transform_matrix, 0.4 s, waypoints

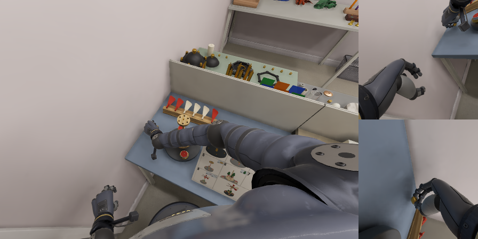R 614 -70 793, 54 -50 -68, 68 73 0, 1, tips 12 40 122, 26 63 126, 6 49 121, -10 41 57, -21 40 53. L 310 200 842, 26 2 -97, -96 -8 -26, 30, tips 15 -24 124, 23 -69 125, 7 -69 125, -10 -40 66, -21 -39 60. Base. Head -21 55. Camera 118 -26 1574, 53 -21 -82, -36 -93 0
right matrix: -0.500 0.679 0.538 0.614 0.462 0.734 -0.498 -0.070 -0.733 -0.001 -0.680 0.793; gripper: 0.001; thumb: 0.012 0.040 0.122; index: 0.026 0.063 0.126; middle: 0.006 0.049 0.121; ring: -0.010 0.041 0.057; little: -0.021 0.040 0.053
left matrix: 0.086 -0.963 0.256 0.310 -0.996 -0.084 0.019 0.200 0.003 -0.257 -0.966 0.842; gripper: 0.030; thumb: 0.015 -0.024 0.124; index: 0.023 -0.069 0.125; middle: 0.007 -0.069 0.125; ring: -0.010 -0.040 0.066; little: -0.021 -0.039 0.060
base: 0.000 0.000 0.000
head: -0.372 0.966

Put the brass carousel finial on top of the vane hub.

right matrix: -0.501 0.680 0.536 0.549 0.461 0.734 -0.500 0.001 -0.733 -0.004 -0.681 0.870; gripper: 0.000; thumb: 0.020 0.067 0.110; index: 0.020 0.039 0.117; middle: 0.005 0.042 0.118; ring: -0.010 0.042 0.056; little: -0.021 0.041 0.051
left matrix: 0.086 -0.963 0.257 0.310 -0.996 -0.084 0.019 0.200 0.004 -0.257 -0.966 0.842
head: -0.369 0.966
